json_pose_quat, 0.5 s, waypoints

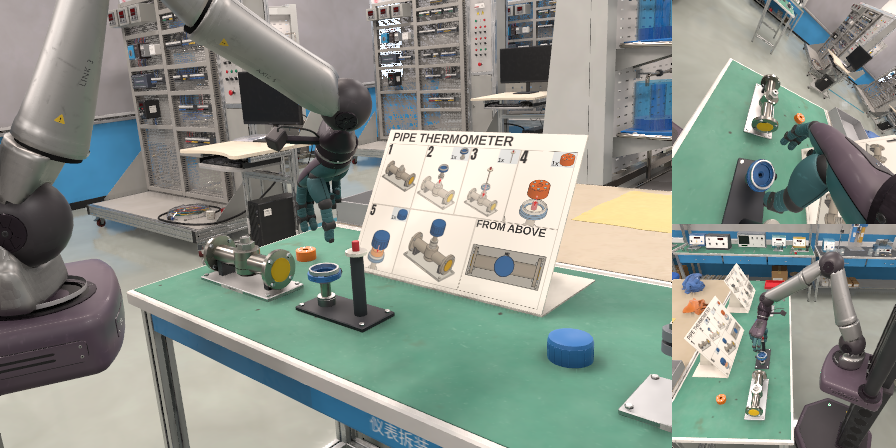R 482 98 945, 0 0 -100, -8 100 0, 73, tips 15 3 124, 24 91 126, 6 91 125, -10 40 66, -22 39 59. Base. Camera 190 -858 1214, 31 92 -26, 94 -34 -8
{"arm": {"position": [0.482, 0.098, 0.945], "rotation": [0.002, -0.041, 0.999, 0.000], "gripper": 0.073, "thumb": [0.015, 0.003, 0.124], "index": [0.024, 0.091, 0.126], "middle": [0.006, 0.091, 0.125], "ring": [-0.010, 0.040, 0.066], "little": [-0.022, 0.039, 0.059]}, "base": [0.000, 0.000, 0.000]}

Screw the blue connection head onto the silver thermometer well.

{"arm": {"position": [0.485, 0.100, 0.870], "gripper": 0.072, "index": [0.024, 0.090, 0.125], "ring": [-0.010, 0.040, 0.067], "little": [-0.021, 0.039, 0.060]}}
